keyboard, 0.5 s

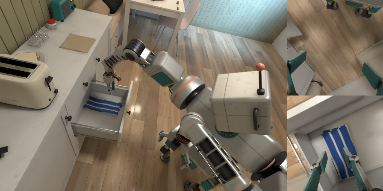R -81 1014 894, 13 99 -5, -33 0 -94, 46. L 259 737 299, 0 100 0, 62 0 -78, 144. Camera 1572, 13 75 65, 98 -17 0

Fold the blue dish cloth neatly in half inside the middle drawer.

R> d32 f61 w16 k2 q6 l8 x15
